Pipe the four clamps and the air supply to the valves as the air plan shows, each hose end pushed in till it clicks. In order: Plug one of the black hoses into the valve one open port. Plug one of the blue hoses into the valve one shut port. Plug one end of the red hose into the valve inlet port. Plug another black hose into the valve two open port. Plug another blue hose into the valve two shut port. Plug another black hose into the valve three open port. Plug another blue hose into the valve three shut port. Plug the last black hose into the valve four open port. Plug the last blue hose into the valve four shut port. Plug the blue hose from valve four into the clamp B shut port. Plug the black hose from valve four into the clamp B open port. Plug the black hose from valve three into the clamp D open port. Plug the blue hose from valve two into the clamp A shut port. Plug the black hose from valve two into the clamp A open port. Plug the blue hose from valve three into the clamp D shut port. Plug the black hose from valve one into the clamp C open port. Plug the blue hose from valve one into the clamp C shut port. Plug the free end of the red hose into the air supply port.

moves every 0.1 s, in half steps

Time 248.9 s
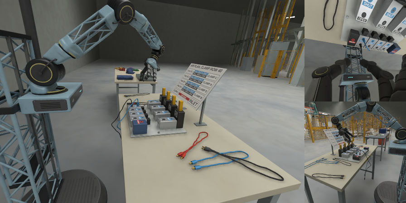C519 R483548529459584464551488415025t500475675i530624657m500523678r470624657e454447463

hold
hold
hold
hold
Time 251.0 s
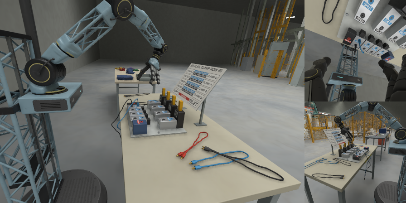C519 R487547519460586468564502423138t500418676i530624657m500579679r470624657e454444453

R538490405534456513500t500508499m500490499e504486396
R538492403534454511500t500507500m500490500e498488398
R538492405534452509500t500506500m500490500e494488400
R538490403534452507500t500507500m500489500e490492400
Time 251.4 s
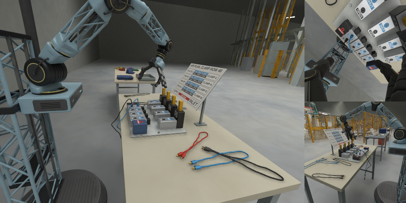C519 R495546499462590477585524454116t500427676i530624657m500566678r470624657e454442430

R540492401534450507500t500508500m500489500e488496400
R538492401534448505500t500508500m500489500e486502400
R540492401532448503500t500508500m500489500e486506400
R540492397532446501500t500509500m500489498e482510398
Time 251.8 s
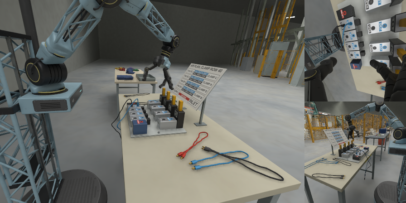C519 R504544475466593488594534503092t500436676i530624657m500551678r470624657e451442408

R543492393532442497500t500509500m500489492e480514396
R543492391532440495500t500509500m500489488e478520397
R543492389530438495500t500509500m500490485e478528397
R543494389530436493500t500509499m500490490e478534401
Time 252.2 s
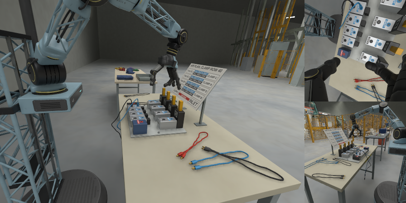C519 R513542455472596496585526546069t500445676i530624657m500537665r470624657e446446386

R543496389528436491500t500510495m500490495e478540405
R543504391524434491500t500511490m500490499e482548408
R542522395522432489500t500511485m500490499e486558412
R540542401522432487500t500510486m500494499e488568414
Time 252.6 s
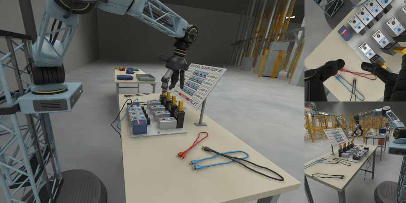C519 R522543431479598503552508585042t500459667i530624657m500525660r470624657e442457365

R536562407520432488500t500509491m500495500e492578420
R534576413518430486500t500508496e494582426
R534586417516430486500t500506500e494586432
R532588417512430486500t500505501e497588440
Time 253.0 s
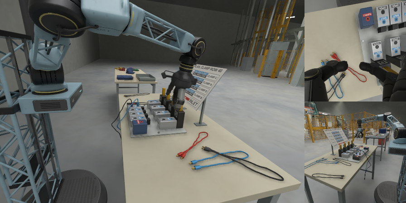C519 R531561409486599509495490599027t500470657i530624657m500520660r470624657e441475348

R532588419510430486500t500506501m500499500e495586448
R530586423508432486500t500505500e493582454
R528580429506438486500t500505500e495572464
R526572435504442488500t500500499m500499500e497562474
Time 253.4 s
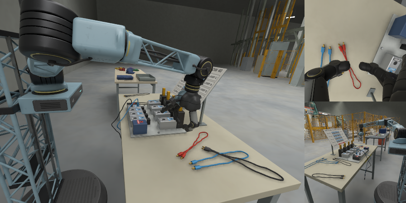C519 R538579393491599510448487584021t500476658i530624657m500519660r470624657e440493338

R521556449500454492500t500504498i500497503m500493497r500497503e500546484
R513538468498470494500t500501500i500501500m500501500r500501500
R508520484498484496500t500502501
Ri500501499m500503501r500501499
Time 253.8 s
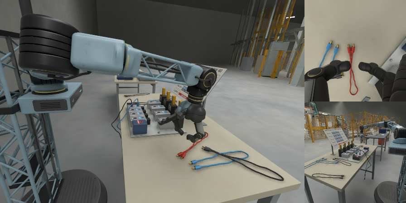C519 R540587386492599508431489572019t500477658i530624658m500519660r470624657e440501336

Rt500501500
Rt500501500
hold
Ri500502498r500502498
hold
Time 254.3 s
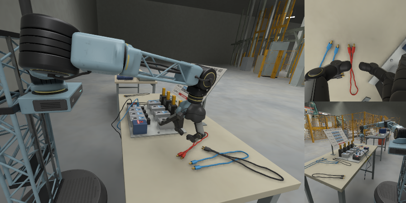C519 R540587386492599508431489572018t500478658i530623659m500519660r470623659e440501336

Re502468512
Re503438524
Re505432530
Re505436530
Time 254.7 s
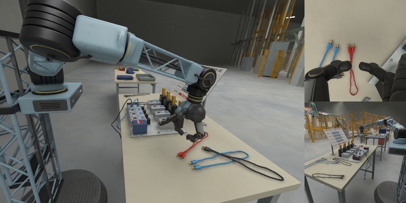C519 R540587387492599508431489572018t500478658i530623659m500519660r470623659e441491340

Re505440532
R500498502500500500500e507442536
Re507446536
Re507448538
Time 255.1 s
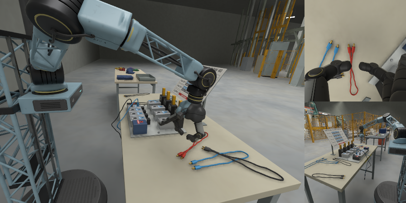C519 R540586387492599508432489572018t500478658i530623659m500519660r470623659e442478348

R498500498e507450540
Re507452542
Re509456542
Re509460544
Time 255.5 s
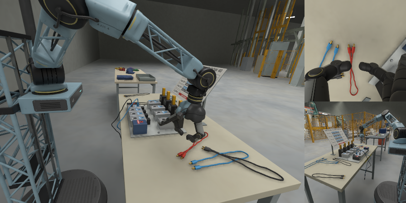C519 R540587386492599508432489572018t500478658i530623659m500519660r470623659e444468357

Re509462544
Re511464546
Re511466546
Re511470546
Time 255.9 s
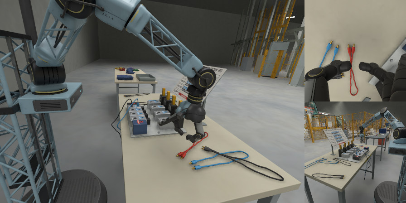C519 R540587386492599508432489572018t500478658i530623659m500519660r470623659e446460366

Re511472546
Re511474546
Re511478546
Re511480546
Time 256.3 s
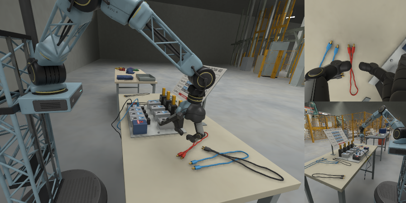C519 R540586386493599508432489572018t500478658i530623659m500519660r470623659e448455376

R500500500e513480546
Re513482546
Re511484546
Re511488546
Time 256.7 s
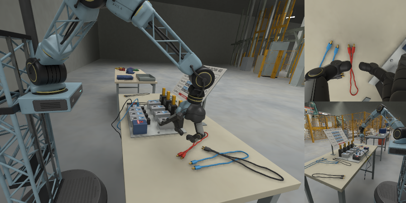C519 R540587386493599508432489572018t500478658i530623659m500519660r470623659e451451386

Re513488548
Re511490546
hold
hold
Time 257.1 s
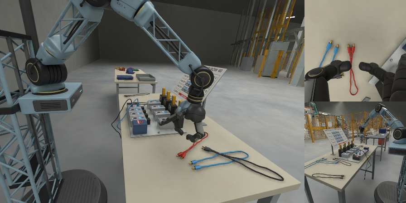C519 R540586387493599508431489572018t500478658i530623659m500519660r470623659e453449394

hold
hold
hold
R498500500498510500500
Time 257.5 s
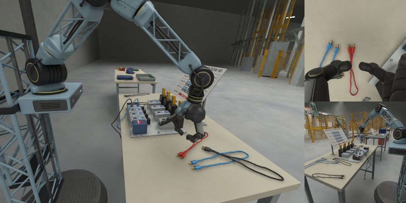C519 R540586386493599508432489573018t500478658i530623659m500519660r470623659e453449394

R498500498496522500500
R498498500494540500500
R498498500492556500500
R496498500490570498500
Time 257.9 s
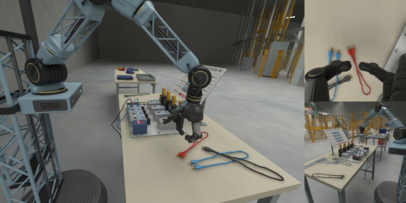C519 R540586386495600505461493592018t500478658i530623659m500519660r470623659e453448398

R496498500488580498500
R496498500490584496500e505484560
R496500498490584494500
R496498498490584494500
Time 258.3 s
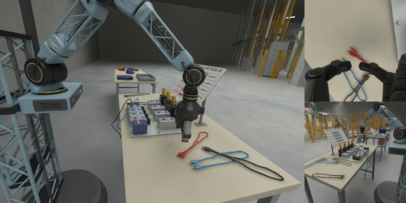C519 R539586386500600499523501597018t500478658i530623659m500519660r470623659e454444410

R496498498492586494500
R496498498494586492500
R496500498494584490500
R496498500496584490500
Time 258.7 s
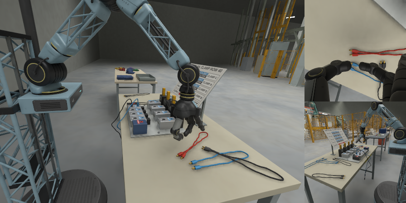C519 R539586385504600494577501564018t500478658i530623659m500519660r470623659e454442421

R496498500496584488500
R496500498496584488500
R496498498498584486500
R496500500500584484500e501504560
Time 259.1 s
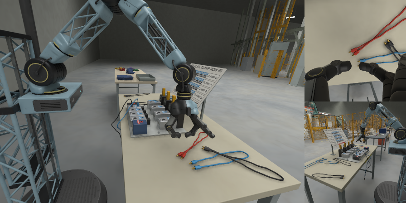C519 R538586385509599489600492504018t500478658i530623659m500519660r470623659e454442432

R496498500500584484500
R496498500500584484500
R496500498502582482500
R496500498502572482500
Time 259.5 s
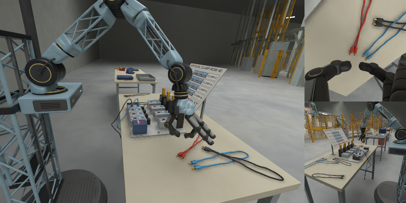C519 R537586385512598484585482451018t500478658i530623659m500519660r470623659e455444444

R496500498502560486500
R498500500502544490500
R500500500500528492500
R500500500500514496500
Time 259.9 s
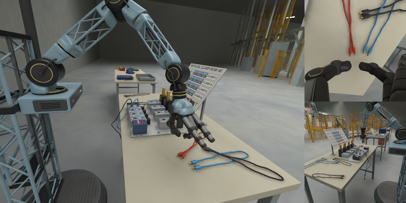C519 R537585384515597481560475424018t500478658i530623659m500519660r470623659e455445451

hold
hold
R500516500
R500536500
